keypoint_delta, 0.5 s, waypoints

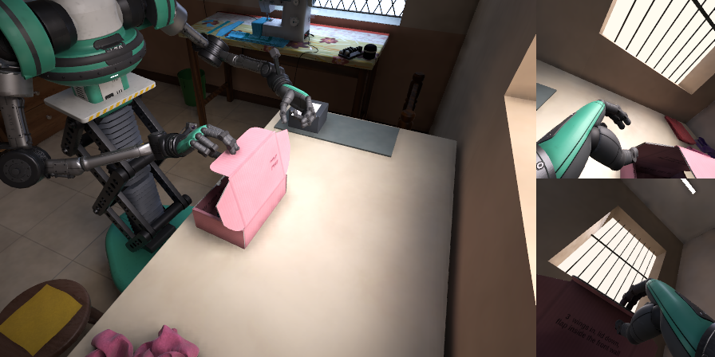R -91 489 644, 85 32 -42, 28 -95 -17, 23, tips 15 29 124, 23 67 125, 6 67 125, -10 40 62, -21 40 55. L 75 504 822, -21 35 -91, -97 1 23, 40, tips 15 -19 124, 24 -74 125, 6 -75 126, -10 -41 66, -22 -39 60. Base. Camera 697, 0 66 75, 100 0 0

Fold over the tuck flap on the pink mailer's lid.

R466471432480555575505553551t500495500i500503500m500504500r500500504l500500503 L500500499505501500496501502t500500500i500500501m500500500r500500500l500500500 B500500500
